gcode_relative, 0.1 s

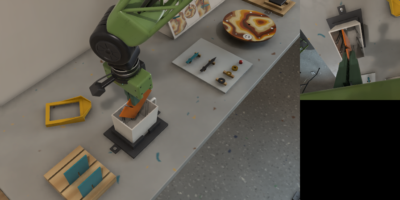R 668 63 127, 0 -15 -99, 100 0 1, 2. Camera 299 427 743, 42 -49 -76, -75 -66 0

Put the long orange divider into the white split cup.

G91 G1 X0.3 Y0.0 Z4.2 A4.1 B0.2 C0.0 S0.0
